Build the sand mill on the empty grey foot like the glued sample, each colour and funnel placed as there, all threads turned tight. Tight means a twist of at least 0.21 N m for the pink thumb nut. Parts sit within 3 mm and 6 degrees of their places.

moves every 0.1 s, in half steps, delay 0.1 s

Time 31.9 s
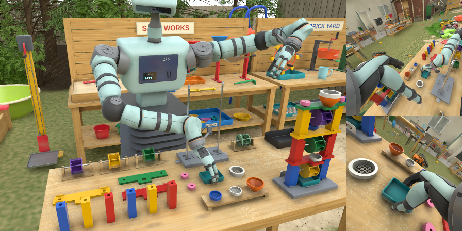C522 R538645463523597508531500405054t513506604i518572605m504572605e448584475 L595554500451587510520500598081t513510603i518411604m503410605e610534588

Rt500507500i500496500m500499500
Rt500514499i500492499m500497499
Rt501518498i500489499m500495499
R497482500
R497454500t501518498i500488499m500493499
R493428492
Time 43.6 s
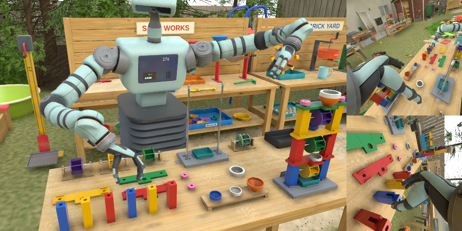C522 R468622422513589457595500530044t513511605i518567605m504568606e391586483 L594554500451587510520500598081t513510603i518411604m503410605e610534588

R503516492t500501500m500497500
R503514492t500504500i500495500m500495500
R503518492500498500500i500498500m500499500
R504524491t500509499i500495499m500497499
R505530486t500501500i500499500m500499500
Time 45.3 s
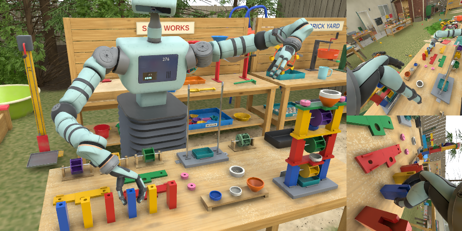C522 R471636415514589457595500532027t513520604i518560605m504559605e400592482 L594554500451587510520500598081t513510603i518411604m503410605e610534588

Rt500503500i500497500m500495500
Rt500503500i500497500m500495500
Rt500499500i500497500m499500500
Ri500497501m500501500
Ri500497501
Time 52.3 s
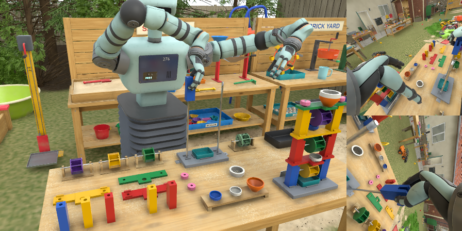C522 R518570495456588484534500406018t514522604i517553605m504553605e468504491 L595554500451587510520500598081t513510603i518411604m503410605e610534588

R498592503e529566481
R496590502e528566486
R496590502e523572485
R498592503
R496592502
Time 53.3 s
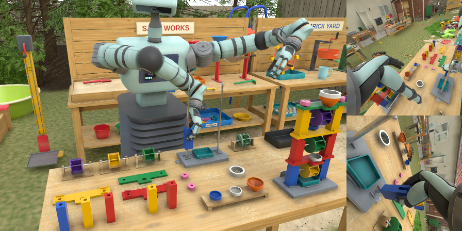C522 R518625495455588484534500406018t513522604i517553605m504553605e481545486 L595554500451587510520500598081t513510603i518411604m503410605e610534588

R498530503
R497518500
R497508500
hold
hold
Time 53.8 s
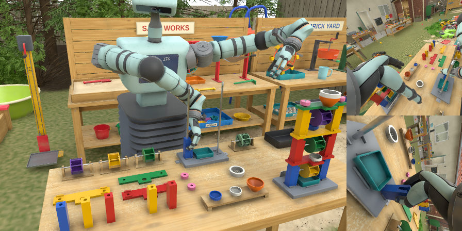C522 R518632495456588484534500406018t513522604i517553605m504553605e482549487 L595554500451587510520500598081t513510603i518411604m503410605e610534588

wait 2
Rt501514496i500491497m500495498
Rt501500500i500499500m500499500
R499496502t500499500i500501500m500501500
R499494502t500499500i500501500m500502500
R499492502t500499500i500502500m500502500
R500488503t500498500i500502500m500503500
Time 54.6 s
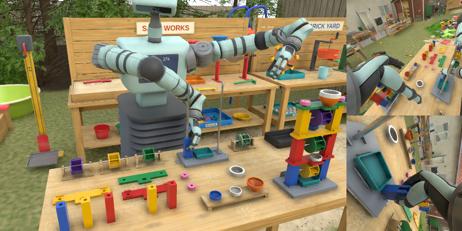C522 R518632495456588484534500406022t513520605i517555606m504555605e482549487 L595554500451587510520500598081t513510603i518411604m503410605e610534588

R509470504t500493500i500509500m500508500
R517448507t500489500i500513500m500512500e503474502
R521424508t500492500
R521404508i500505499
R516394505
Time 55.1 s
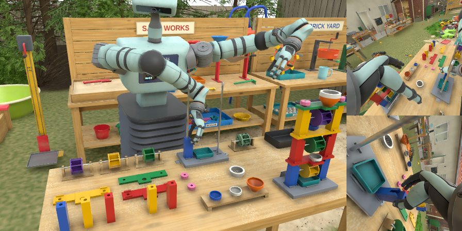C522 R522621497456589484534500406043t513511605i517567606m504567605e483542487 L595554500451587510520500598081t513510603i518411604m503410605e610534588

R510392503e488430506
R509392502e485436507
R508392499e485434511 Le501502496
R508394499e482434514
R507392500e486440519
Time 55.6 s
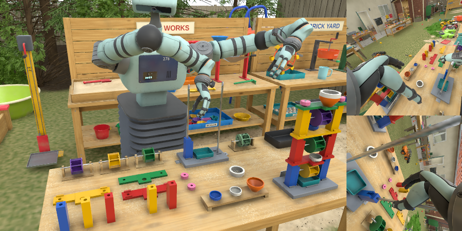C522 R526592497456589484534500406046t513510605i517568605m504568605e479521490 L595554500451587510520500598081t513510603i518411604m503410605e610534588

R506392499e481442519
R502394494e477444518
R487400481e465452504
R468414462e452464487
R448450442e439482465
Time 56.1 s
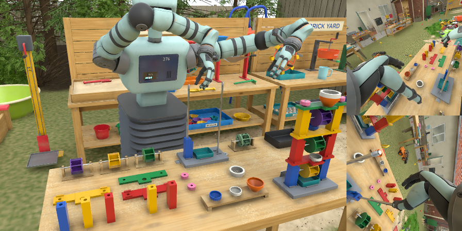C522 R527563495456589484534500406046t513510605i517568605m504568605e472505494 L595554500451587510520500598081t513510603i518411604m503410605e610534588

R432490430e433506446
R426518428500502500500e432524440
R428536432e434536441
R430542433e434546444
R429542435e431550449
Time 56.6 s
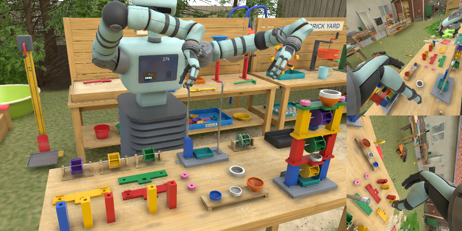C522 R510562477457589485534500406046t513510605i517568605m504568605e452506480 L594554500451587510520500598081t513510603i518411604m503410605e610534588

R429544435e429554455
R429542435e425560460
R429542435500502500500e423562466
R430542433e423562476
R430544433e421566482
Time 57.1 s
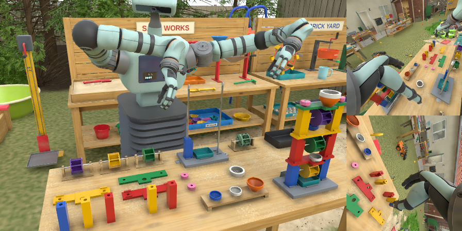C522 R491574458456589485533501406046t513510605i517568605m504568605e431521468 L595554500451587510520500598081t513510603i518411604m503410605e610534588

R430542436
R429544435
R429542435498502499500
R429542435
R430542436
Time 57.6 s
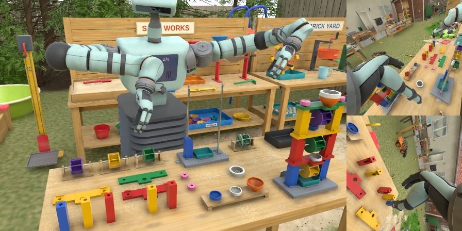C522 R472587439456589486532501405046t513510605i517568605m504569605e409537467 L595554500451587510520500598081t513510603i518411604m503410605e610534588

R429544438
R426544438
R426542438
R428544439498502499500
R427544441
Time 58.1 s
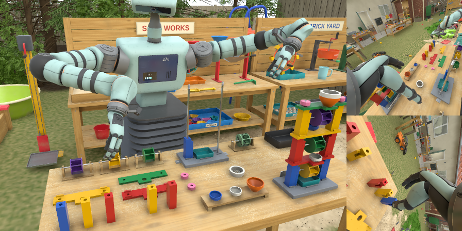C522 R452600421456589486532501405046t513510605i517568605m504569605e393546472 L595554500451587510520500598081t513510603i518411604m503410605e610534588

R427544441
R428544442
R429542445
R443532456
R463522470
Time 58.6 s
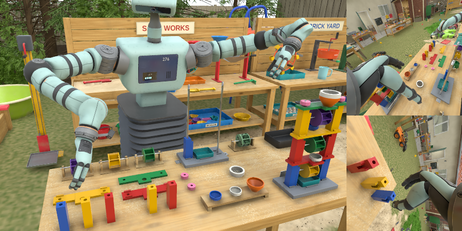C522 R432613405456589486531500405046t513510605i517568605m504569605e386551476 L594554500451587510520500598081t513510603i518411604m503410605e610534588

R481510486
hold
hold
hold
hold
hold
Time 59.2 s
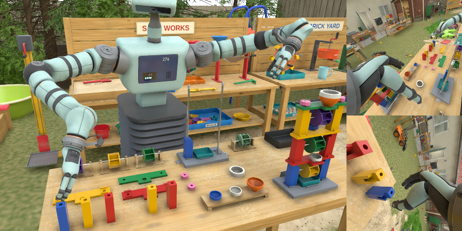C522 R427616400457589486531500405046t513510605i517568605m504569605e385553476 L594554500451587510520500598081t513510603i518411604m503410605e610534588

hold
R502498501
R503498502
hold
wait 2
R496528499
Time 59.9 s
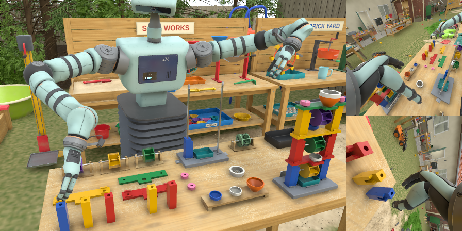C522 R427616400457589486531500405046t513510605i517568605m504568605e386553476 L594554500451587510520500598081t513510603i518411604m503410605e610534588

R494560498e515528493
R492574497e518534493
R491574498
R494564501
R496546502
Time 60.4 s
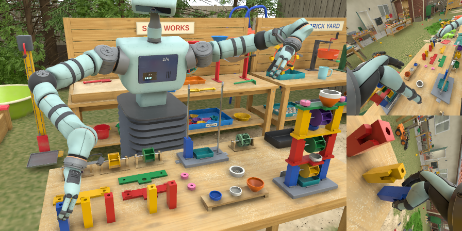C522 R426634400456589486531500405046t513510605i517568605m504569605e388560475 L594554500451587510520500598081t513510603i518411604m503410605e610534588

R496522502
R496504502501500498500
R499498502
hold
hold
hold
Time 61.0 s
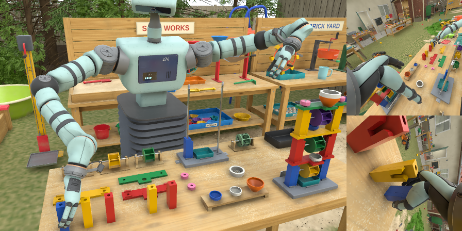C522 R425639399457589487531500405046t513510605i517568605m504569605e390564475 L594554500451587510520500598081t513510603i518411604m503410605e610534588

Rt500507500i500495500m500495500
hold
Ri500495500m500495500
Rt500505500i500496500m500495500
Rt500504500i500496500m500495500
Rt500504500i500496500m500495500
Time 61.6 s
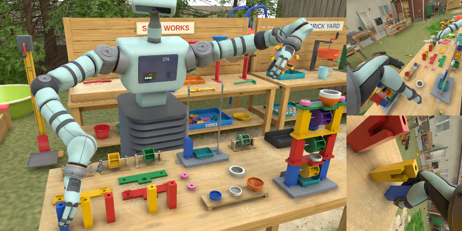C522 R425639399457589487531500405033t513517605i517563605m504563605e390564475 L594554500451587510520500598081t513510603i518411604m503410605e610534588

Rt500504499i500498500m500498499
Rt501515496i500492498m500496498
Rt502525492i500486496m500493497
Rt502527491i500484495m500491497
R499480502i500483495m500489497
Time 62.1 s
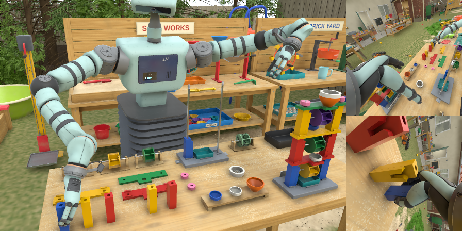C522 R425639399457589487531500405029t513519604i518560605m504561605e390564475 L594554500451587510520500598081t513510603i518411604m503410605e610534588

R499452502
R503426512
R507410530
R511404545
R513408559500500500500e473444517
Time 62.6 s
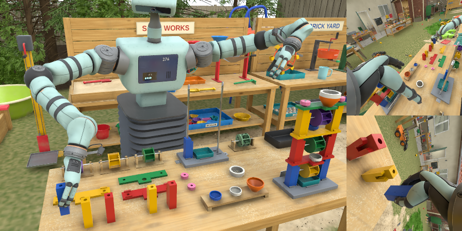C522 R426622404457589486531500405028t513519604i518560605m504561605e385556476 L594554500451587510520500598081t513510603i518411604m503410605e610534588

R516412566
R517412567
R519416569
R522416568502498501500
R529418569502494501500
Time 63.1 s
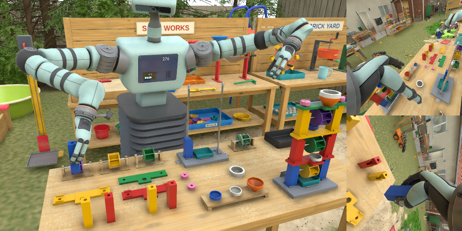C522 R431599421457589485531499405028t513519604i518560605m504561605e378542482 L594554500451587510520500598081t513510603i518411604m503410605e610533588

R538422570500490500500
R548428570500486500500
R557434567502482501500
R566442566503476500500
R573450563503472500500
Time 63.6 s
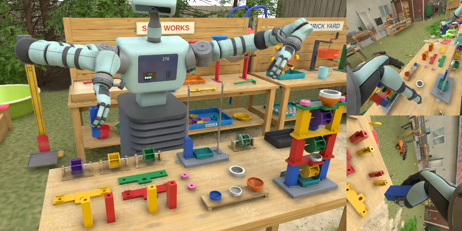C522 R444580440459589480544500410028t513519604i518560605m504561605e378534484 L594554500451587510520500598081t513510603i518411604m503410605e610533588

R579456561500470500500
R586462558500466500500t503526491i498483495
R587464557501464498500e558484468
R587466557501464498500
R586468558500464500500
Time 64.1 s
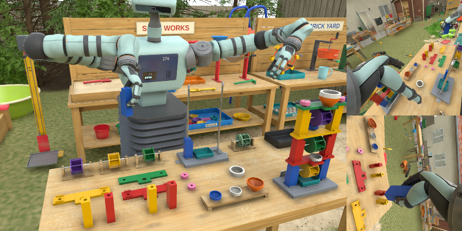C522 R467569455467589468569500428028t513519604i517560605m504560605e390530476 L595554500451587510520500598081t513510603i518411604m503410605e610533588

R587468557500464500500
R586466556501464498500
R586466556501464498500
R586466556501464498500
R586468556501464498500
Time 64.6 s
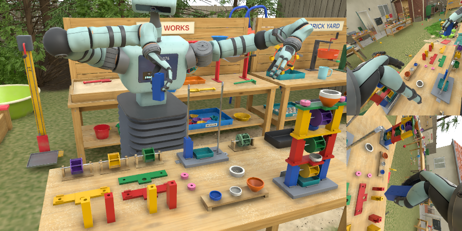C522 R492561470479589459590500456028t513519604i516560605m503560605e410525469 L595554500451587510520500598081t513510603i518411604m503410605e610533588

R586468556501464498500
R584466554501464498500
R584466554500462497500
R584466554500462497500e582516500
R584470554501464498500
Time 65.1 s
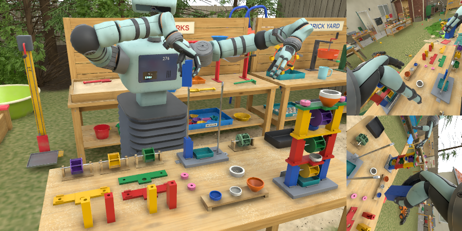C522 R517552485494589455599500489028t513519604i516560605m503560605e432523468 L595554500451587510520500598081t513510603i518411604m503410605e610533588

R584472554501464498500
R585474557500466497500
R585482560500466497500
R579496558500470497500t501526491
R567514554500476497500e568532523
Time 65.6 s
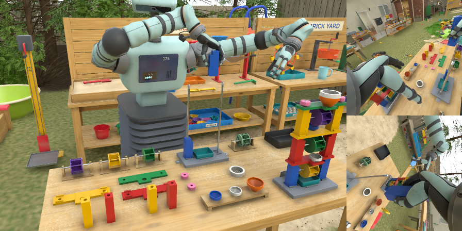C522 R541547500509589456598501521028t513519604i516560605m503560605e455525472 L595554500451587510520500598081t513510603i518411604m503410605e610533588

R545522540500484497500e548534516
R520522520e524530505
R504516505501498498500
R496508502
hold
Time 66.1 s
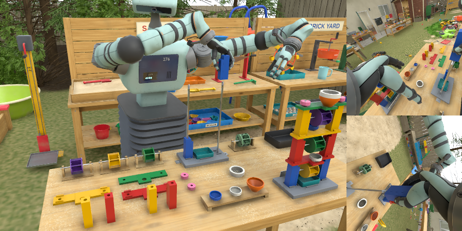C522 R550553507513589457595500531028t513519604i516560605m503560605e465531476 L595554500451587510520500598081t513510603i518411604m503410605e610534588

hold
hold
hold
hold
Rt500526491i501483495
hold
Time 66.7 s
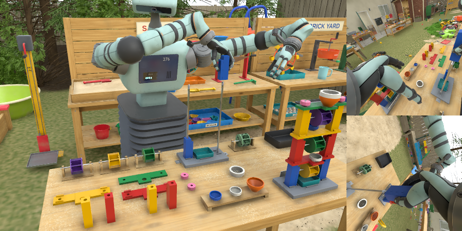C522 R550553507514589457595500531028t513519604i516560605m503560605e465531476 L595554500451587510520500598081t513510603i518411604m503410605e610534588

hold
R494496501
hold
hold
hold
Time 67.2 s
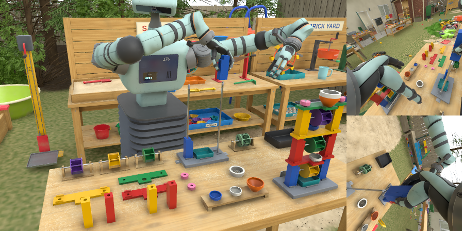C522 R550553507514589457595500531028t511520604i518560605m504561606e465531476 L595554500451587510520500598081t513510603i518411604m503410605e610534588

R496502502498502499500
R494508501498504499500
R494516501t503526491
R496520502500502500500
R496512502
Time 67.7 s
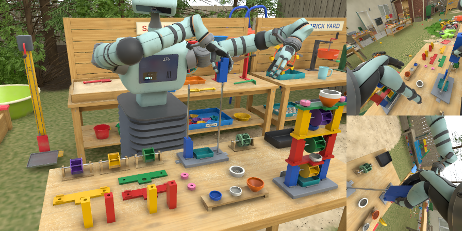C522 R549556507513589456596500528028t511520604i518560605m504561606e465533475 L595554500451587510520500598081t513510603i518411604m503410605e610534588

hold
hold
hold
R497524500500502500500
R499554502500504500500
R498576503t504526491m500489496
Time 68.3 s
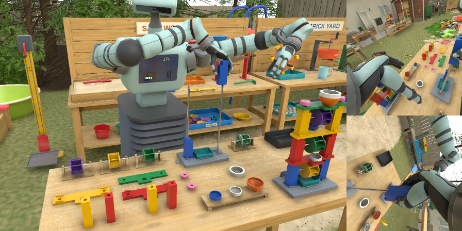C522 R549559507513589456596500528028t512520604i518560605m504561606e465534475 L595554500451587510520500598081t513510603i518411604m503410605e610534588

R496588502
R496592502
R496592502
R496590502
R498590503e495576506
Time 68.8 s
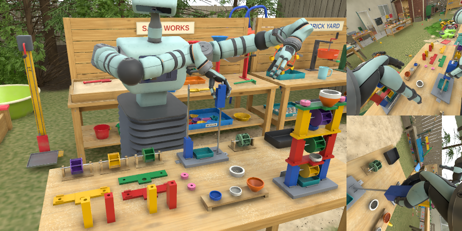C522 R549584507512589456596500526028t513519604i518560605m504560605e465551473 L595554500451587510520500598081t513510603i518411604m503410605e610534588

R498592503
R497594500
R497592500
R496590502
R496590502
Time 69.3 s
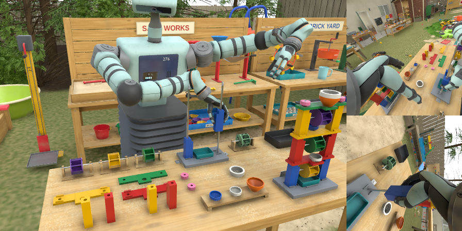C522 R550610507512589456596500526028t513519604i518560605m504560605e463570476 L595554500451587510520500598081t513510603i518411604m503410605e610534588

R496588502
R497570500
R497548500
R499530502
R498518503
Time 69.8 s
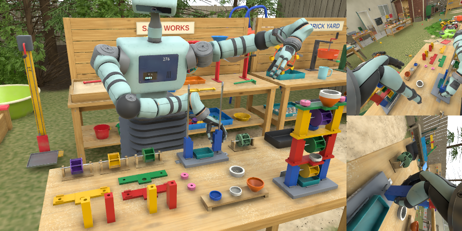C522 R549632507512589456596500526028t513519604i518560605m504560605e460583480 L595554500451587510520500598081t513510603i518411604m503410605e610534588

R497506500
hold
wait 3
Rt501514497i499491498m500495498
R498496503t499500500i500499500m500499500
Rt500499500i500501500m500501500
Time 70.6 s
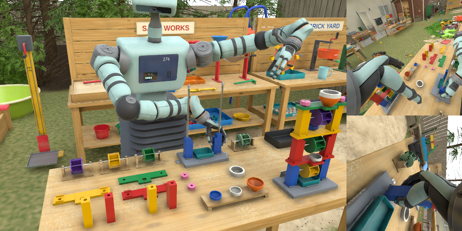C522 R549635507512589456596500526029t513519604i518560605m503561605e460585481 L595554500451587510520500598081t513510603i518411604m503410605e610534588

R496494502t500499500i500502500m500502500
R496492502t501499500i500502500m500502500
R496488505t501498500i500502500m500502500e505490496
R495470514t500492500i500508500m500507500
R492450521t500490500i500510500m500509500
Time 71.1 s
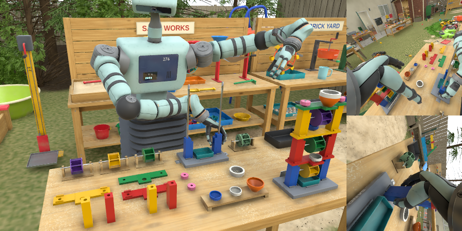C522 R549633508512589456596500527036t513516605i518563605m503564606e460584481 L595554500451587510520500598081t513510603i518411604m503410605e610534588

R481430533504500501500i500507500m500507500
R463418540510500503500t500496500
R441422533518498506500
R420434518522498507500
R406454496524498508500
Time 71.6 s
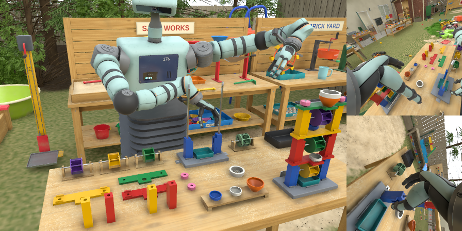C522 R539614517510593465596500527053t512507605i518572605m503572606e459577477 L595554500451587510520500598081t513510603i518411604m503410605e610534588

R399474478524498508500
R399490465522500507500
R399498458520500507500
R400506454518498509500
R402510451517498507500
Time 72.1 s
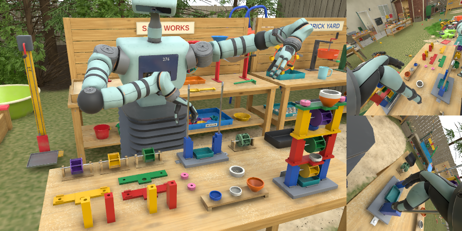C522 R512610509505599485596499529053t512507605i518572605m503572606e431573467 L595554500451587510520500598081t513510603i518411604m503410605e610534588

R404510449518500506500
R402510448518500506500
R403510446518500506500
R405512447517498507500
R405512447517498507500
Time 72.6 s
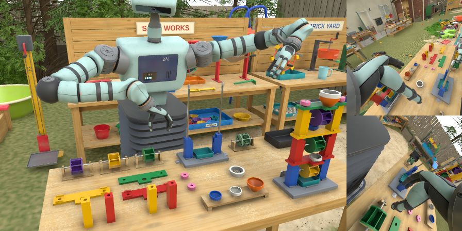C522 R486613495500600501595499530053t512507605i518572605m503572606e395565472 L595554500451587510520500598081t513510603i518411604m503410605e610534588

R404512449518500506500
R404510449518500506500
R405510447517500507500
R405512447517498507500
R408512450515498506500
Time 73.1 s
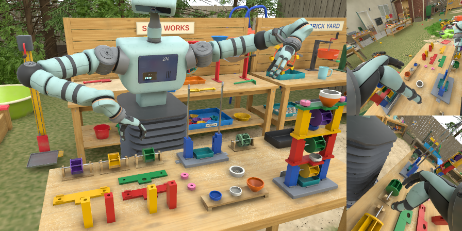C522 R460617482495598518595500531053t512507605i518572605m503572606e375555484 L594554500451587510520500598081t513510603i518411604m503410605e610534588

R427508461512500504500
R447504474509500504500
R471502486
hold
hold
